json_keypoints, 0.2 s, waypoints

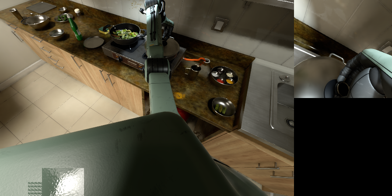R 334 783 1072, 0 0 -100, 87 50 0, 31, tips 20 31 148, 30 80 150, 8 82 149, -13 52 68. Base. Head 76 58. Camera 47 68 1526, 13 51 -85, 97 -24 0
{"arm": {"points": [334.1, 783.2, 1192.1, 311.8, 770.2, 1072.2, 356.2, 795.7, 1072.1], "thumb": [19.7, 30.6, 148.3], "index": [30.4, 79.7, 149.6], "middle": [7.9, 82.2, 149.1], "ring": [-13.3, 51.6, 67.7]}, "base": [0.0, 0.0, 0.000], "head": [1.328, 1.011]}

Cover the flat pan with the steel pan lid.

{"arm": {"points": [333.8, 782.1, 1190.6, 317.9, 772.9, 1070.6, 349.7, 791.1, 1070.6], "thumb": [21.0, 52.7, 142.3], "index": [29.3, 68.7, 146.5], "middle": [7.7, 70.5, 145.1], "ring": [-13.3, 51.7, 67.7]}}
